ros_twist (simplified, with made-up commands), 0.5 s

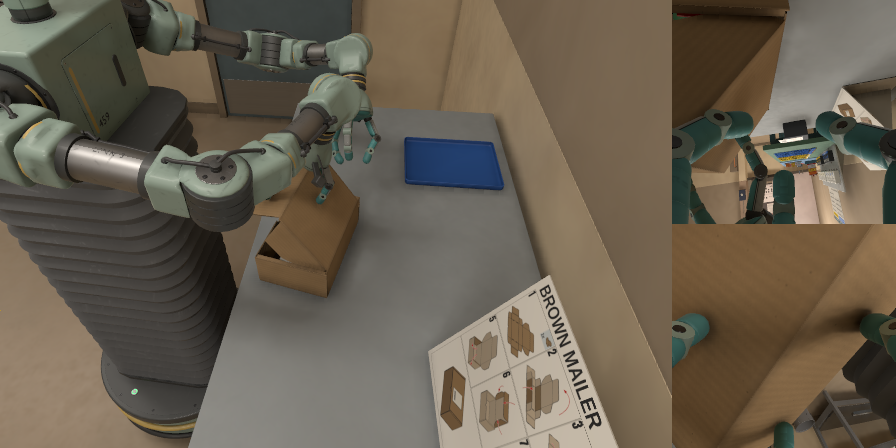R 444 14 203, -40 5 -92, -91 13 40, 120, tips 0 -68 147, 59 34 146, -59 34 146. L 561 116 213, 8 -71 -70, 91 33 -23, 54, tips 0 35 147, 30 -17 147, -30 -18 147. Base. Camera 632 -672 802, -9 69 -72, 99 14 0

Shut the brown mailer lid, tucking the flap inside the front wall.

right_twist: {linear: {x: 0.000, y: -0.001, z: 0.000}, angular: {x: 0.00, y: 0.00, z: 0.00}}
right_gripper: {position: 0.120}
right_thumb: {thumb_x: 0.000, thumb_y: 0.000, thumb_z: 0.000}
right_index: {index_x: 0.000, index_y: 0.000, index_z: 0.000}
right_middle: {middle_x: 0.000, middle_y: 0.000, middle_z: 0.000}
left_twist: {linear: {x: 0.104, y: -0.109, z: -0.169}, angular: {x: 0.38, y: -0.29, z: -0.74}}
left_gripper: {position: 0.054}
left_thumb: {thumb_x: 0.000, thumb_y: 0.000, thumb_z: 0.000}
left_index: {index_x: 0.000, index_y: 0.000, index_z: 0.000}
left_middle: {middle_x: 0.000, middle_y: 0.000, middle_z: 0.000}
cmd_vel: {linear: {x: 0.000, y: 0.000}, angular: {z: 0.000}}
